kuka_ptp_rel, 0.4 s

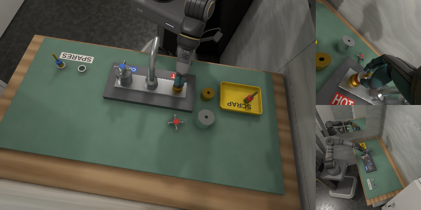R joints 74 -57 97 112 74 35 -20, 439 296 101, 4 1 -100, 97 22 4, 21, tips 13 23 104, 20 56 105, 5 57 105. Torso joints 482. Base. Camera 752 372 616, -35 -16 -92, -53 85 5

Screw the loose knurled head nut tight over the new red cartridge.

PTP_REL {A1 -1.47, A2 0.78, A3 -4.28, A4 -1.26, A5 -3.89, A6 3.65, A7 2.50}
GRIP(51.1)
SET_thumb({thumb_x 0.0, thumb_y -8.3, thumb_z 0.0})
SET_index({index_x 0.0, index_y 8.8, index_z 0.0})
SET_middle({middle_x 0.0, middle_y 8.3, middle_z 0.0})
